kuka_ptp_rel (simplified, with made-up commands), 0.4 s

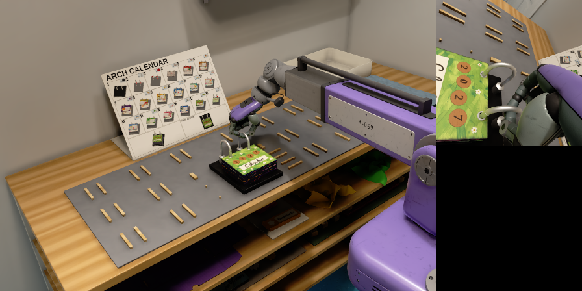R joints 14 85 154 36 -75 -79, 712 -47 91, 0 0 -100, 52 85 0, 0, tips 17 43 104, 20 51 103, 7 33 70, -8 29 64, -18 31 56. Torso joints 687. Base. Camera -208 730 785, 69 -51 -51, -62 -78 -6

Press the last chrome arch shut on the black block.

PTP_REL {A1 -0.05, A2 -0.57, A3 0.7, A4 0.08, A5 0.48, A6 -0.30}
SET_thumb({thumb_x -1.8, thumb_y -14.4, thumb_z 4.5})
SET_index({index_x -2.8, index_y 16.7, index_z 6.8})
SET_middle({middle_x -0.9, middle_y 1.0, middle_z 9.6})
SET_ring({ring_x -0.3, ring_y 0.3, ring_z 7.8})
SET_little({little_x -0.1, little_y -0.1, little_z 4.7})
